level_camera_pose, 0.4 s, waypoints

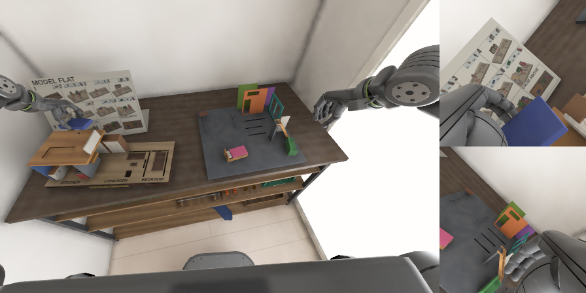R 283 311 332, 0 100 0, -23 0 97, 17, tips 13 25 105, 18 54 105, 4 54 105, -11 54 102, -23 56 92. L -543 420 442, 4 100 -8, -10 -8 -99, 45, tips 13 -11 105, 20 -68 106, 6 -68 106, -8 -35 47, -18 -35 43. Base. Camera 640, 0 79 61, 100 0 0
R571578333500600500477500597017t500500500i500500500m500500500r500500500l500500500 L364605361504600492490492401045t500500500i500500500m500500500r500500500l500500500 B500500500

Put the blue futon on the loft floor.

L364605361504600492490492401030t502482497i499511499m500510498 B495490571
